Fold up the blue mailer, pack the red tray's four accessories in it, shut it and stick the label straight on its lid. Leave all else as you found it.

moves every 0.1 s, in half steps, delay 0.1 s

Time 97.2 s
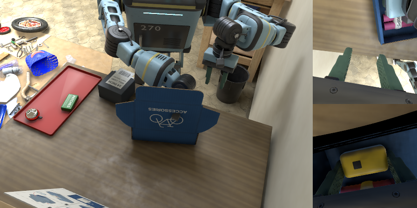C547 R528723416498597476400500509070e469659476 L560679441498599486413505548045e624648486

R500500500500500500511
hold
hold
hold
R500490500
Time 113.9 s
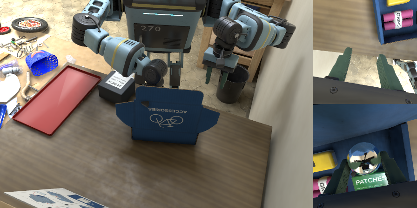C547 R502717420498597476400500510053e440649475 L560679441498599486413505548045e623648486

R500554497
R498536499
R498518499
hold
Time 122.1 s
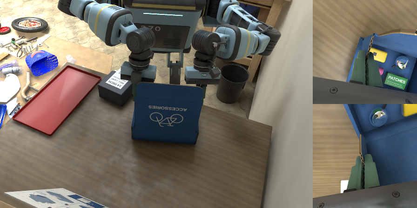C547 R490680421494595470597498476003e432620486 L543681418502590457400498492002e609651478

R501522538458504503500e478466526 L505522536458496503500
R500526540456502504500e482484514 L506526535455498503500
R501532538456502504500e490506500 L507532533455498503500
R501532531460500502500 L507532528458498503504
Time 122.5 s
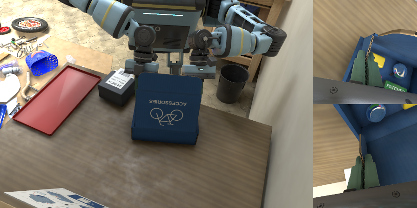C547 R491685429491580440597492475003e428617489 L543686427500571430401492491002e618657482

R500520520474500501500 L504522518473498502500
hold
hold
hold
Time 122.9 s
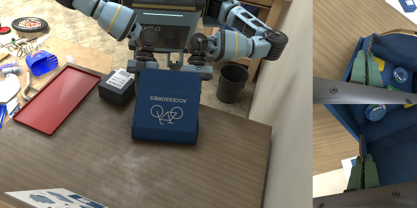C547 R491688433490569428597490477003e428618488 L544689430499559419401489493002e620660483

hold
hold
R500500500501502498527 L503502500500498500490
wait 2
R500500500
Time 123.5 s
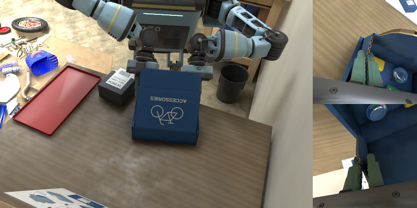C547 R491688433490569429597489476030e428618488 L544689430500559419401489492002e620660483

hold
hold
R498510499498498503500
R494524498495492506500
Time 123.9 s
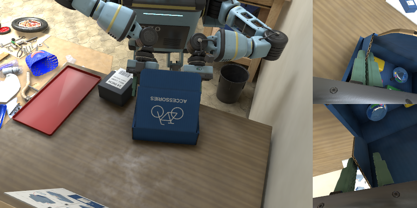C547 R491689433490569428597490477030e428618488 L544689430500559419401489492002e620660483

R491536498493488510504
R490542497490488510500e503516490
R491544496490488510500e504518488
R493544492493488510500e505524486
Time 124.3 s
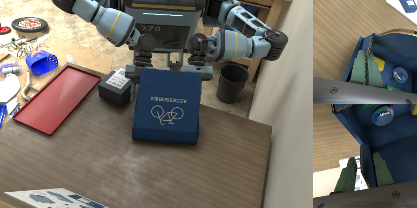C547 R488698432492563423599496486030e429622486 L544689430500559419401489492002e620660483

R494540491494490508500e504522488
R496534489495494504496
R499522492496496502473
R498510496
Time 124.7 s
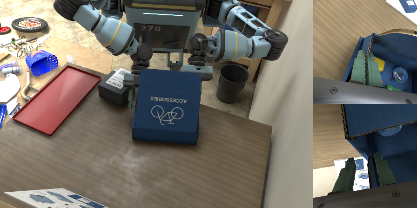C547 R487705430493560420600499491024e430627483 L544689430500559419401489492002e620660483

hold
hold
L501500498500500500518
hold
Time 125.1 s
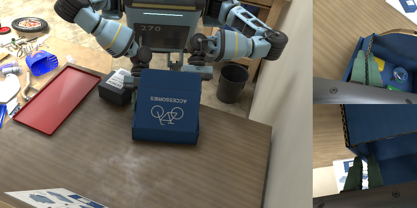C547 R488705430494560420600500492010e430627483 L544689430500559419401489492003e620660483

hold
hold
L499492512
L498480529
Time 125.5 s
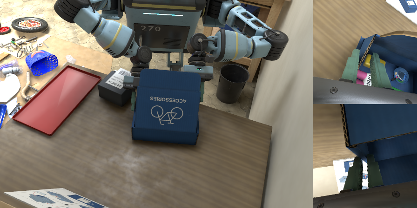C547 R487705430493560420600501492010e430627483 L544688432500559419401489492020e621660483

L511466536505510494500
L533458533510528480500
L541458519513542473503
L527462498516548469500
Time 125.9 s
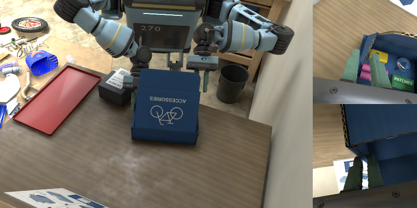C547 R487706430493560420600501492010e430627483 L550681437493564424401502511023e629654490

L510464480518550466500e520460520
L502466474517552465500e506462509
L503466472515552467503e494466501
L503466472515552467500e486470492
